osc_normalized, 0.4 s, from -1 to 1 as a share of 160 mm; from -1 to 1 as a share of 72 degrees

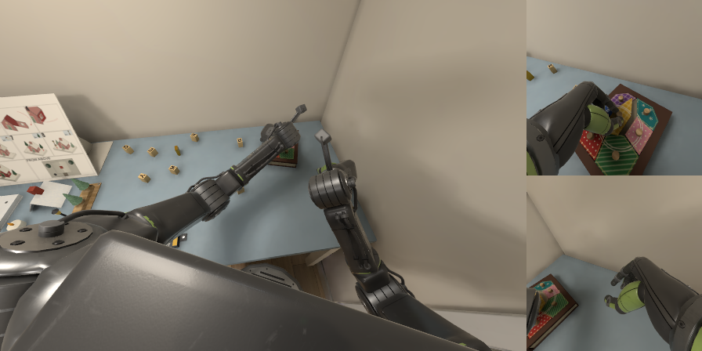R 455 -72 162, 52 33 -79, 52 -85 -1, 12, tips 15 28 124, 15 66 126, 6 44 75, -10 40 66, -21 40 59. L 642 120 58, 45 -19 -87, -39 -92 0, 1, tips 17 -34 124, 16 -57 126, 7 -45 65, -10 -42 58, -22 -41 52. Base. Camera 91 20 608, 53 16 -83, 28 -96 0

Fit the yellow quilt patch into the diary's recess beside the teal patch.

[0.000, 0.000, 0.000, 0.000, 0.000, 0.000, 0.75, 0.000, 0.000, 0.000, 0.000, 0.000, 0.000, 0.000, 0.000, 0.000, 0.000, 0.000, 0.000, 0.000, 0.000, 0.000, 0.062, -0.033, -0.014, 0.001, -0.003, 0.003, 1.00, 0.000, 0.000, 0.000, 0.000, 0.000, 0.000, 0.000, 0.000, 0.000, 0.000, 0.000, 0.000, 0.000, 0.000, 0.000, 0.000, 0.000, 0.000]
